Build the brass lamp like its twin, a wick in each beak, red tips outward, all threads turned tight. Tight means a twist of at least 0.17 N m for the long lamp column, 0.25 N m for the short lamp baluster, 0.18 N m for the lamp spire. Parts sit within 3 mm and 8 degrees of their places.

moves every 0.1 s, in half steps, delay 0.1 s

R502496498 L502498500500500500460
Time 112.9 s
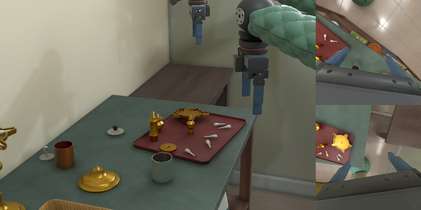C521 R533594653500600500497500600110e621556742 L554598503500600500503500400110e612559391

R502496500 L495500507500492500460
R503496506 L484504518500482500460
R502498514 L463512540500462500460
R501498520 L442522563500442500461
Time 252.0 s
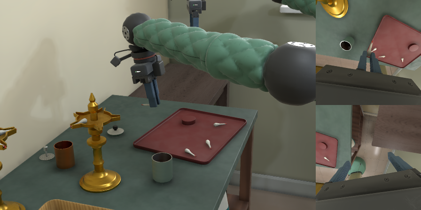C521 R533594682500600500497500600110e637563750 L490609539517598493539500592011e565558448

L409430440498510502500
L409428440498510502500
L409430440500510502500
L411440442500512500500
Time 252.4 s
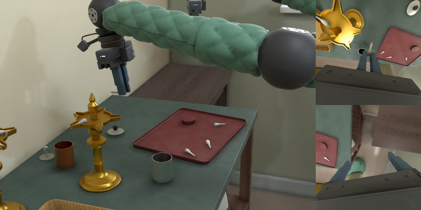C521 R533594682500600500497500600110e637564750 L470595527516598492546500589011e563552456

L415454443498512500500
L431490455498508502500
L449526465498506502500
L471558478
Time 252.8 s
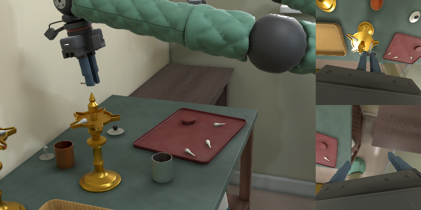C521 R533594683500600500497500600110e637564750 L454589517516598491552499585011e559551467

L488568490
L499558496
L504542497
L504520499
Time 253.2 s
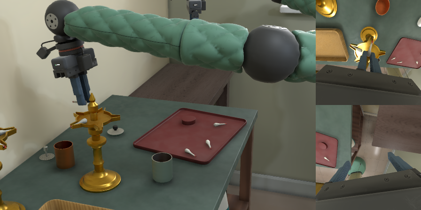C521 R533594682500600500497500600110e637563750 L451602515516598490553500585011e558557466

hold
hold
hold
hold
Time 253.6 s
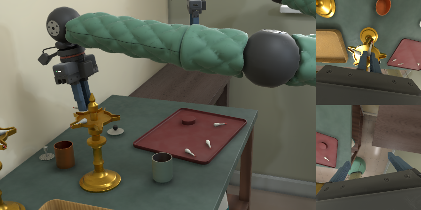C521 R533594682500600500497500600110e637564750 L451603515515598490553500585011e558558466

hold
L504498497
L506498497
hold
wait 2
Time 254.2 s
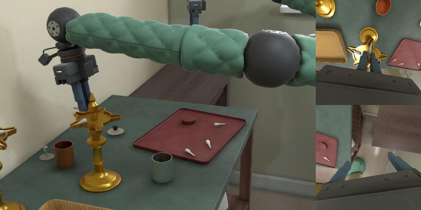C521 R533594682500600500497500600110e637564750 L451603515515598490553500585011e558558466

L502508498
L502518498
L504522497
L504516497
L504508497
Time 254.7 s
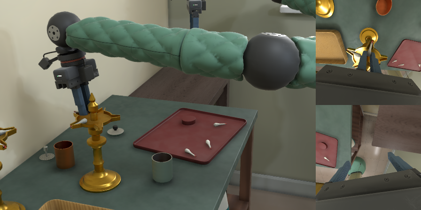C521 R533594682500600500497500600110e637564750 L451608515516598490553500585011e558560465

hold
hold
L502498498502500502507
hold
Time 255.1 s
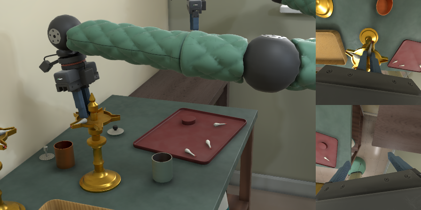C521 R533594683500600500497500600110e637564750 L451608515515598491553500585011e558560465

L504498497500500500500
hold
L504486499
L504466497
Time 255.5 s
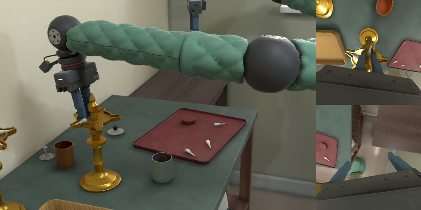C521 R533594682500600500497500600110e637564750 L451607515515598490553500585018e558560465

L504436497
L504404499
L517398506502504502504e497454535
L537420517504510501500
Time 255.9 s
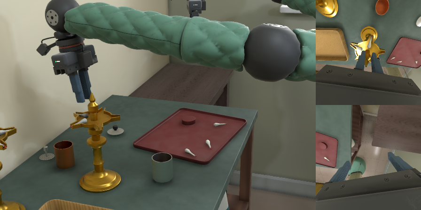C521 R533594682500600500497500600110e637564750 L452591516515598491554500584018e559551467

L560468526508516503500
L583518543510524503500
L598550551513528504500
L603562556515530504500
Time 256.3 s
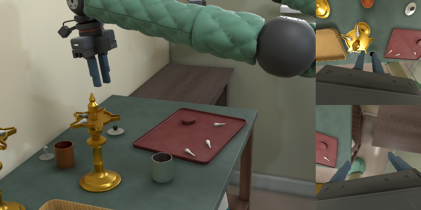C521 R533593682500600500497500600110e637564750 L467592524511599495566497575022e564551452

L605564558515530504500
L610566561515530504500
L610568561513532506500
L609566559513532506500
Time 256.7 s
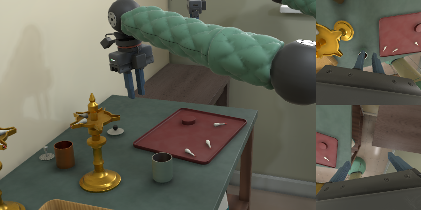C521 R533594683500600500497500600110e637564750 L488605536506600502581494558022e569560439

L609566559513532506500e508548473
L607566558513530506500e507542479
L607566558513530508500
L607566560511530508500
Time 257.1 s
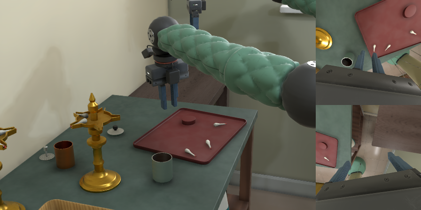C521 R533594682500600500497500600110e637564750 L513621550501599510593495536022e572568432

L605564560511532508500
L603564558509530509500
L587570546509524509500
L561582532507518505500
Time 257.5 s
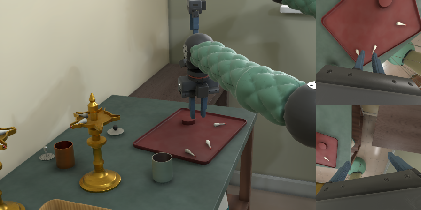C521 R533594683500600500497500600110e637564750 L532636561497599516599500517022e572577431

L530578514e493546511
L513562504502504500500e495532509
L504536499e497522507
hold
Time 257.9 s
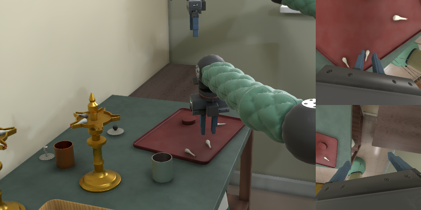C521 R532593682500600500497500600110e636563750 L534646562498598517599500514022e572583431

L504502497
hold
hold
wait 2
L500496500
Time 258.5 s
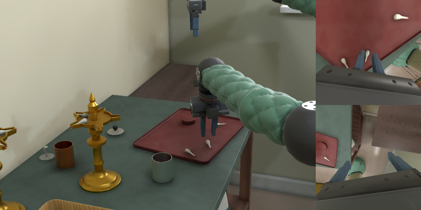C521 R533594682500600500497500600110e637564750 L534647562498598518599500514022e572584431

hold
hold
hold
L502510498
L502524498
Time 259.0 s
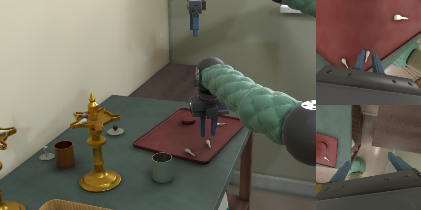C521 R533594682500600500497500600110e637564750 L534648562498598518599500514022e572584431

L502532500
L502526500
L502514498
L502504498
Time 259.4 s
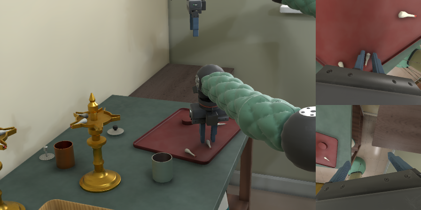C521 R533594682500600500497500600110e637564750 L534653562498598518599500514022e572587432

L502498498500498502500
L504498497500498502497
L502496498500500500500
L502496500500500500497
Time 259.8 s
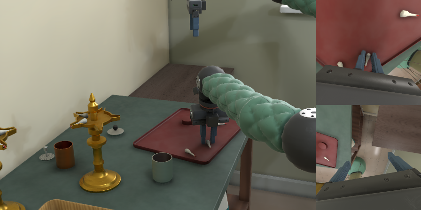C521 R533594682500600500497500600110e637564750 L534653562497598517599500514016e572587432

hold
L502498498500500500497
L502498498
L502498498500500500497
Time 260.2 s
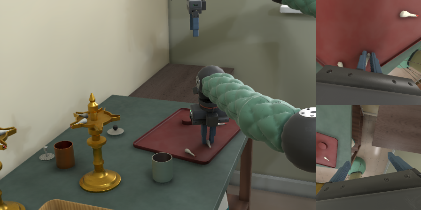C521 R533594682500600500497500600110e637564750 L534654562497598517599500515013e572587432

hold
L502496498500500500497
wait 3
L502478498
L495458493
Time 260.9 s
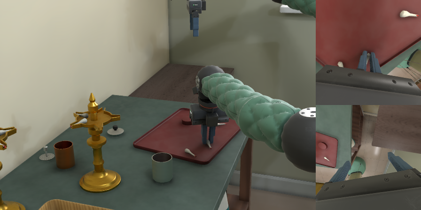C521 R533594682500600500497500600110e637564750 L534653562497598517599500515011e572586432

L468436474500498500500
L441426452500494500500
L420420437500492500500
Re489498495 L413420429500492500500e510464484
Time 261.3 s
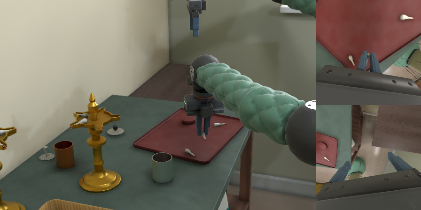C521 R533594682500600500497500600110e637563750 L526640556497598517599500517011e574580428

L411422430500492500500e507462491
L409420428500492502500
L409422430500492502500
L409422428500492500500
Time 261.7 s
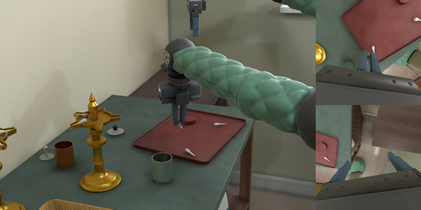C521 R533594683500600500497500600110e637563750 L504623540496598517597500523011e577572424

L409422428500492500500
L411424428498490500500
L411424430498490502500
L411422430500492502500
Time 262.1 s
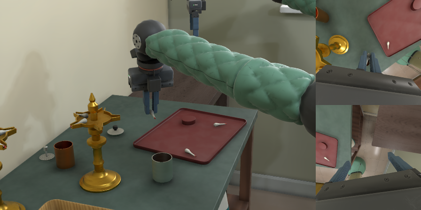C521 R533594682500600500497500600110e637563750 L488609527496599517596499529011e576567426

L409420428500492502500e481468535
L414426431500492500500e476466544
L420446437498492502500
L429472441498494502500
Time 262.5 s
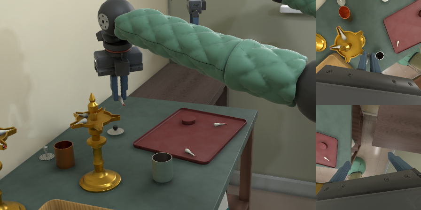C521 R533594682500600500497500600110e637563750 L469594513495598517594499534011e574560431

L450516459500496502500
L470550476500496500500
L488560488
L499544496
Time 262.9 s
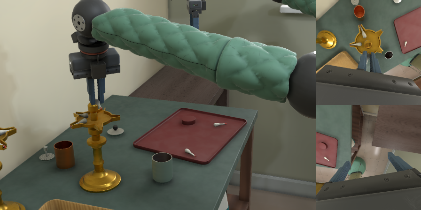C521 R533594682500600500497500600110e637563750 L459599505494598516593499537011e572563433

L504522499
hold
hold
hold
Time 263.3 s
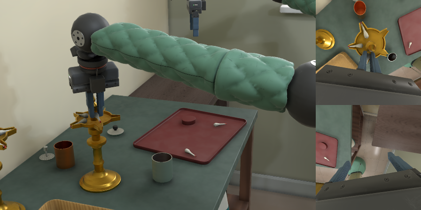C521 R533594683500600500497500600110e637563750 L459603505494598516593500537011e572565433

L504510497500502502500
L504520497500504502500
L504524497
L504516497500502500500
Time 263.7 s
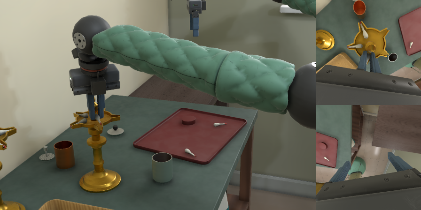C521 R533594682500600500497500600110e637563750 L459606505493598516593501536011e572566432

L504510497
hold
hold
L502498500500500500506
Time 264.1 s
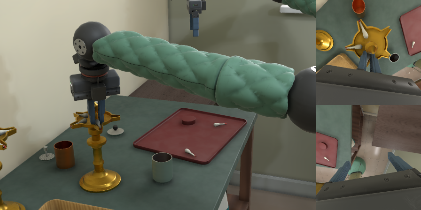C521 R533594682500600500497500600110e637563750 L459608505493598516594500535011e572567432

hold
hold
hold
L504494497
L504476497
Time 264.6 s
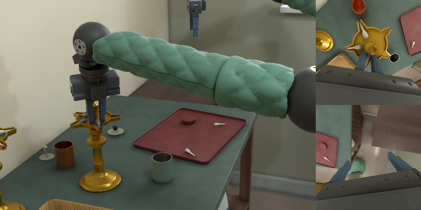C521 R533594682500600500497500600110e637563750 L459608506494598516594500535017e572567432

L504454497
L507420503500502500500
L514400510498506502505
L534412529497516505500
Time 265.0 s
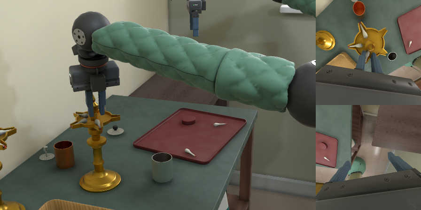C521 R533594682500600500497500600110e637563750 L459597506494598516594500534017e572561433

L556454551495528507500
L570504569493536507500e497502505
L580538580491542507500e496512503
L582556581491544507500
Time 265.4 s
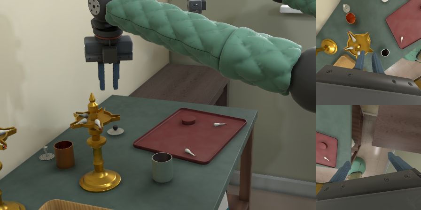C521 R533594683500600500497500600110e637563750 L471591518492599513599506514022e574559432

L584560583491544507500
L587562587489546508500
L587560587489546508500
L587558587491546505500
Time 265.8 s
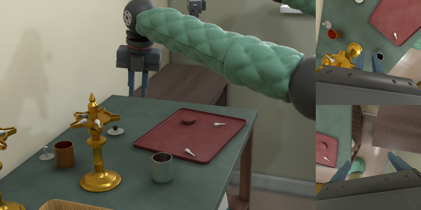C521 R533594682500600500497500600110e637563750 L488604535489599508597512481022e572563432

L584558583490544503500
L584560583488544504500e474518542
L585560585489544506500e471514551
L584558583488544504500
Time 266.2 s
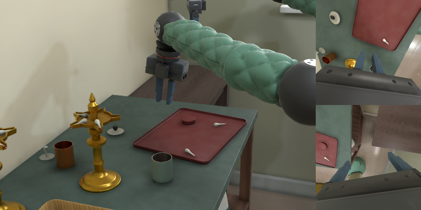C521 R533594682500600500497500600110e637563750 L507618555487599503584513447022e568565439

L587558585488544504500
L584556583488544504500
L584558583488544502500
L587560585488546502500
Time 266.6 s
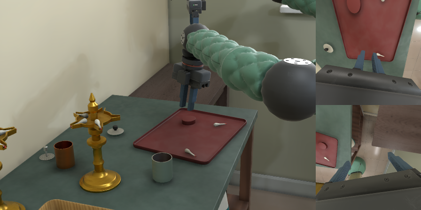C521 R533594683500600500497500600110e637563750 L522629571485599499565509425022e562569451

L585558585488544502500
L580554580488542502500
L573550571490536499500
L549542546494524499500
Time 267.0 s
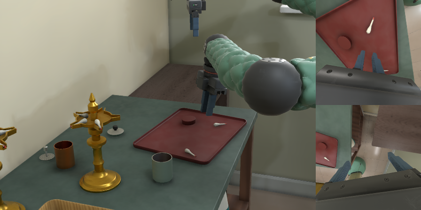C521 R533594683500600500497500600110e637563750 L539641588483598495539502408022e556572467

L525530521498512500500e491512536
L509516505e496506515
L504502499500502500500e497510508
Le497510508
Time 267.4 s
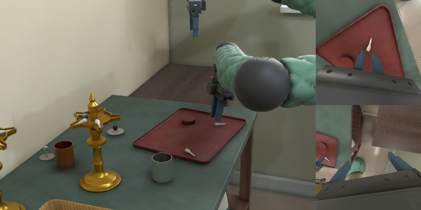C521 R533594682500600500497500600110e636563750 L544647593483598495531500405022e556574471

Re492500497
hold
hold
hold
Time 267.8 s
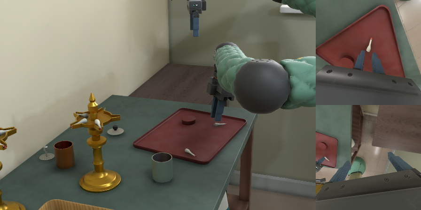C521 R533594683500600500497500600110e637563750 L544647593483598494531500405022e555574471

L502498498
L502506498
L502516498
L502526498
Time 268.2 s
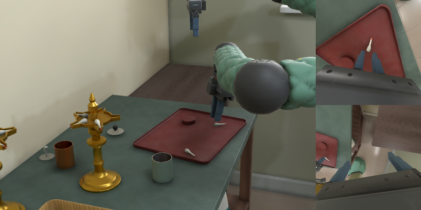C521 R533594682500600500497500600110e636563750 L544648593483598494531500405022e555575471

L502528498
L502522498
hold
hold
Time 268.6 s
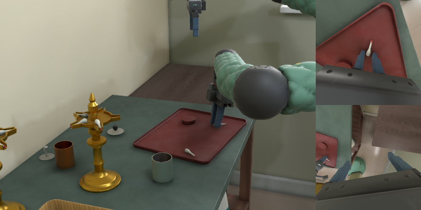C521 R533594682500600500497500600110e636563750 L544654593483598494531500405022e555578471

L502496500500498500497
hold
L502498498500500500497
hold
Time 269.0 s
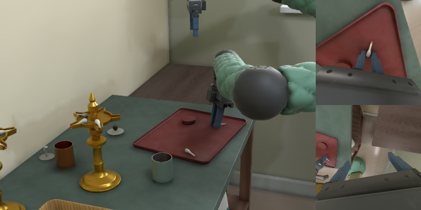C521 R533594683500600500497500600110e636563750 L544654593484598494532500405015e555578471

L502496498500500500497
hold
L502496500500500502497
hold
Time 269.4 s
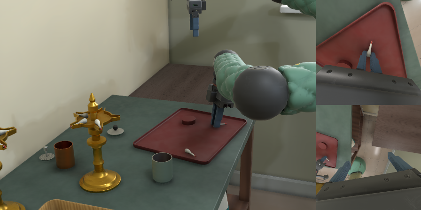C521 R533594682500600500497500600110e636563750 L543654593484598494532500405011e555578471

hold
L502498498
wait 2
Re492500497 L499480496e499490504
L495462491500498500500
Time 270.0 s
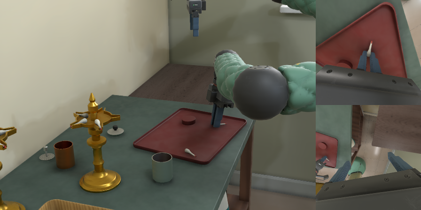C521 R533594682500600500497500600110e636563750 L544654593483598494532500405011e555577471

L474446473502490500500
L451444452502482498500
L428442433502476498500
L414440423500472498500
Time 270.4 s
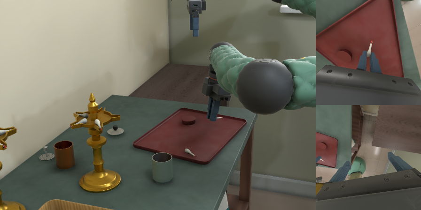C521 R533594682500600500497500600110e636563750 L534642584485599493542500409011e558571463

L414444419500470498500
L416444421500470500500
L412442420500470500500
L414444421500470500500
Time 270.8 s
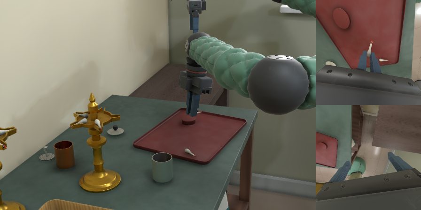C521 R533594682500600500497500600110e637563750 L518632570487599491558500419011e562567453

L414446421500470500500
L414444419498470500500e508480487
L412442420498470502500e505474495
L414442419498470502500
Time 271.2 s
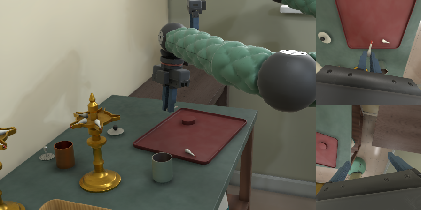C521 R533594682500600500497500600110e637563750 L499621554490599488574499433011e564561448

L414444419498470502500
L412442418498470502500
L414446421498472502500
L414444421498470502500
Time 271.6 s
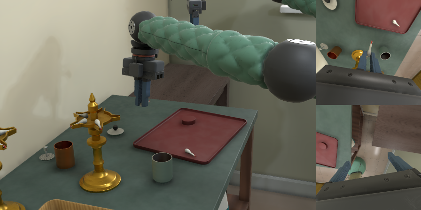C521 R533594682500600500497500600110e637563750 L481610537492599485587499451011e566557447

L416444423498470502500
L423450426498474502500
L437472438498478502500
L453494454498484502500
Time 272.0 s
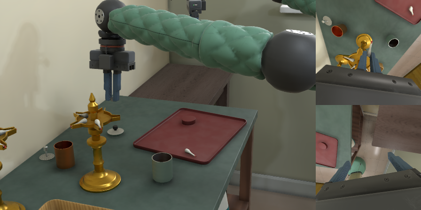C521 R533594682500600500497500600110e637563750 L463600522495598483595499469011e565554451

L472516474498490502500
L490526489
L502520498
hold
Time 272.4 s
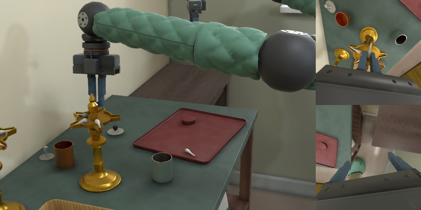C521 R533594682500600500497500600110e637563750 L458604517495598482597500475011e564556452

hold
hold
L502508498500502500500
L500518498502504500500
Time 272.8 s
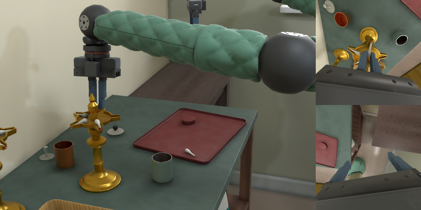C521 R533594682500600500497500600110e637563750 L458604518495598482597500475011e564556452

L502524498
L502518498
hold
hold
